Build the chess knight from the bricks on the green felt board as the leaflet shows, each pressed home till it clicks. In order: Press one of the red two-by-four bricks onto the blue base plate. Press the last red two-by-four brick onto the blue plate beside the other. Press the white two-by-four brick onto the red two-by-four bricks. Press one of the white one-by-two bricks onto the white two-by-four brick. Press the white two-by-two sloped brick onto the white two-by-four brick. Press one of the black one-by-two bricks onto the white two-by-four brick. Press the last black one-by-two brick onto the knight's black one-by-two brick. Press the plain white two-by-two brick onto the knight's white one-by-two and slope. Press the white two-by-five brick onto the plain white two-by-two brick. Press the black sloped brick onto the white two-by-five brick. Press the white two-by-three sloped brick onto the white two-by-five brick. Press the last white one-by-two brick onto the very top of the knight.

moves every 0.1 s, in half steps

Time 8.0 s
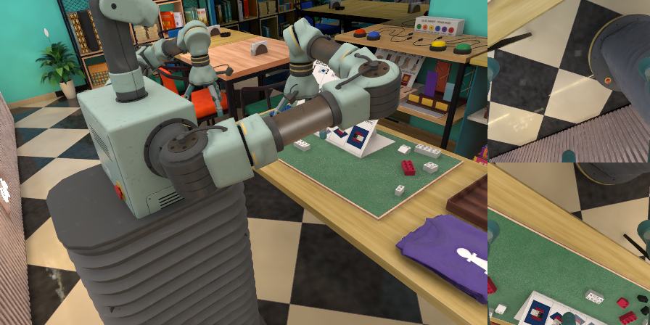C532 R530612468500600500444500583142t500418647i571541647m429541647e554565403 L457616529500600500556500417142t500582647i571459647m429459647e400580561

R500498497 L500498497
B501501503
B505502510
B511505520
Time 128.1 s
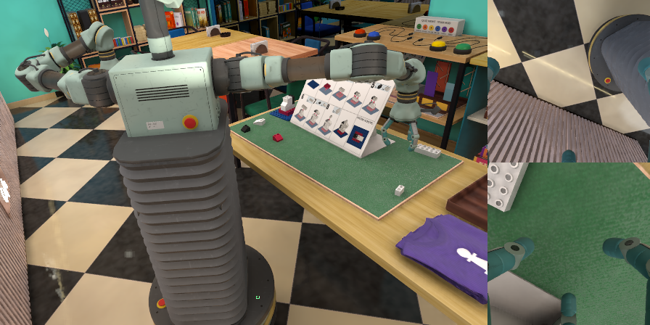C532 R626658510504600493423498436078t500453647i540524646m459523647e573574472 L362616582500600500600500499142t500582647i571459647m429459647e302581553

R617516546
R588510533
R559506524
R533500514
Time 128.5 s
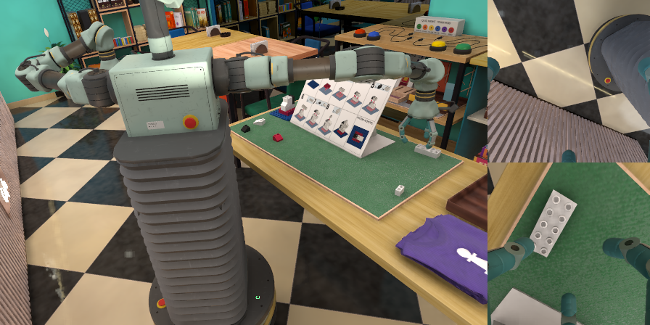C532 R642661516504600493423499436078t500453647i540524646m459523647e579581490 L362616582500600500600500499142t500582647i571459647m429459647e302581553

hold
hold
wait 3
R499498499
Rt500497500i491494500m510495500
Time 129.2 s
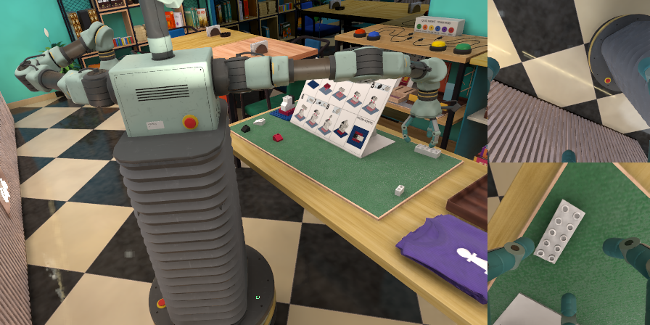C532 R644661517505600493423499436078t500453647i540524646m459523647e580582494 L362616582500600500600500499142t500582647i571459647m429459647e302580553

Ri494496503m507496503
Ri494496503m507496503
Ri493496502m507495502
R499496499i490494501m510494500
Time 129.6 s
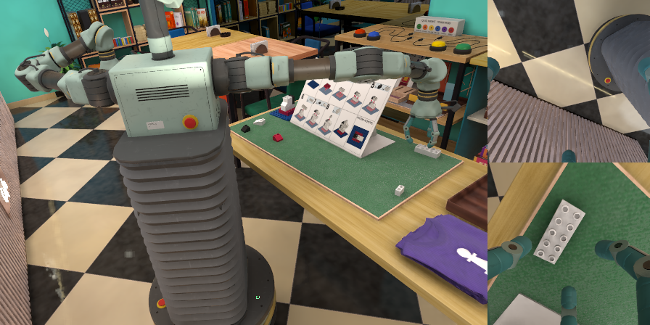C532 R644661517505600493423499436067t500450647i533519649m468518650e580582494 L362616582500600500600500499142t500582647i571459647m429459647e302580553

Ri489494500m511494499
Ri489494499m511494499
Ri488493498m511494498
Ri489494498m510494498
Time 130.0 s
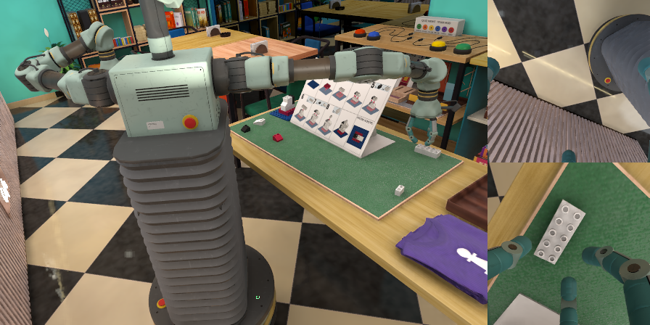C532 R644661517505600493423499436047t500450647i519511649m481511648e580582494 L362616582500600500600500499142t500582647i571459647m429459647e302580553

Ri492496498m507496498
hold
hold
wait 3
R496496499
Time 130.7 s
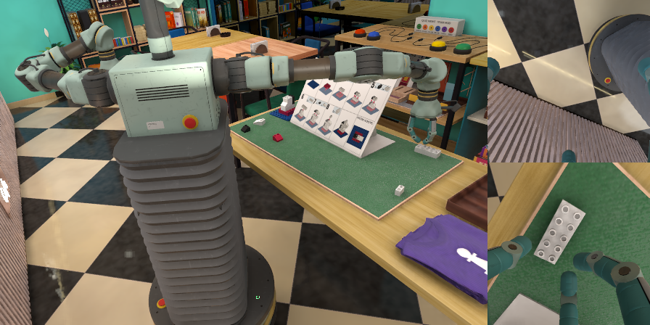C532 R644661517505600493423499436036t500450647i512507647m488507647e580582494 L362616582500600500600500499142t500582647i571459647m429459647e302581553

hold
hold
hold
hold
R499508499
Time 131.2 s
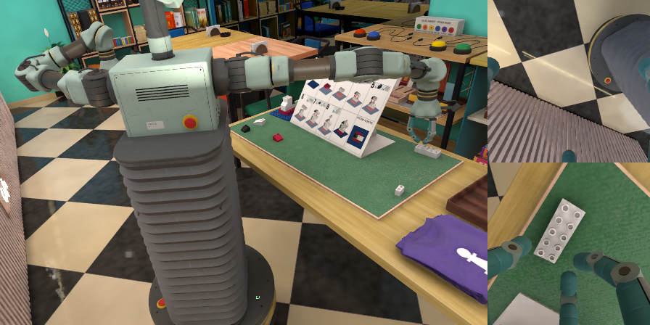C532 R644661517505600493423499436036t500450647i512507647m488507647e580582493 L362616582500600500600500499142t500582647i571459647m429459647e302581553

R499522499
R499540499
R500550500
R499550501
